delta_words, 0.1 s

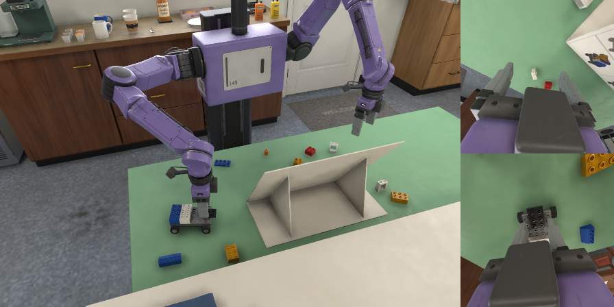R -104 717 649, 0 100 0, -1 0 -100, 41. L 463 626 942, 0 100 0, -73 0 -69, 94. Base. Camera 787, -2 62 79, 100 3 0

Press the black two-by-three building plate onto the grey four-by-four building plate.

R left 1 tipaway 0 L right 0 B500500500
